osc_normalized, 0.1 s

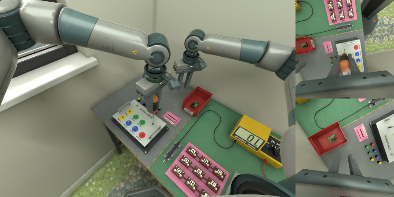R 605 -312 123, 0 0 -100, 1 100 0, 30. L 455 -110 186, 0 0 -100, -53 85 0, 29. Base. Head -12 49. Camera 132 -18 628, 64 -13 -75, -21 -98 0

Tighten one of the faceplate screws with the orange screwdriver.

[0.000, 0.000, 0.000, 0.000, 0.000, 0.000, 0.54, 0.001, -0.004, 0.000, 0.009, -0.010, -0.330, 1.00, 0.000, 0.000, 0.000, 0.000, 0.000]
